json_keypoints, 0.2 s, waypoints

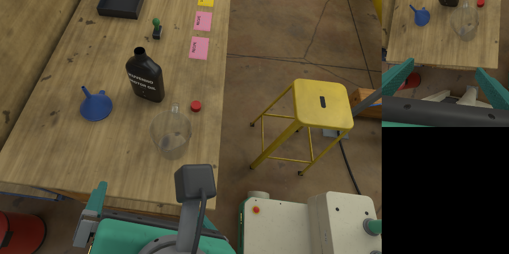R 519 41 1211, 32 -42 -85, -93 3 -37, 128. Camera 457 82 1577, 3 -44 -90, -99 -12 3
{"arm": {"points": [480.5, 90.9, 1313.2, 587.8, 38.5, 1238.4, 450.3, 43.5, 1184.0]}}

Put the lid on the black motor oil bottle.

{"arm": {"points": [480.5, 90.9, 1313.2, 569.3, 39.2, 1231.0, 468.9, 42.8, 1191.3]}}
